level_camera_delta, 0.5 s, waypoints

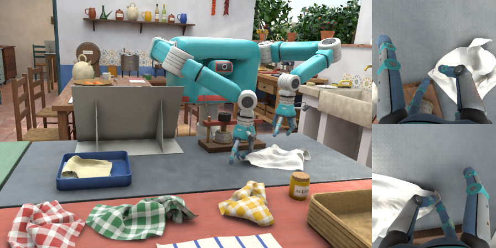R 226 420 1114, -1 100 1, -79 -1 62, 0, tips 0 -3 121, 75 0 122, 0 6 125, -75 0 122. L 433 375 1308, 1 100 0, 79 -1 -61, 28, tips 0 20 123, 93 0 112, 0 -21 123, -92 0 112. Base. Camera 452, 1 26 96, 100 -4 0

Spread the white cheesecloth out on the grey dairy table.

R490501487500501500500t500524479i500500500m500458455r500500500 L493501484500503500499t500501501i503500496m500500500r496500496
